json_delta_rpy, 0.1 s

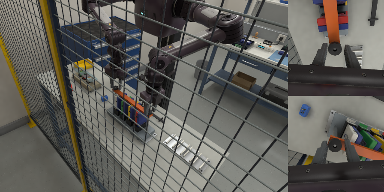R 428 70 1029, 0 0 -100, -43 91 0, 37. L 430 325 1028, 0 -1 -100, -98 19 0, 37. Base. Camera 975 728 1651, -60 -50 -62, -69 72 9

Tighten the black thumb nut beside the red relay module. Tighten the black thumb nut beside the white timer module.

{"right": {"position": {"x": 0.4, "y": -0.2, "z": -0.2}}, "left": {"position": {"x": 0.4, "y": -0.2, "z": -0.1}, "grip": 0.40}}
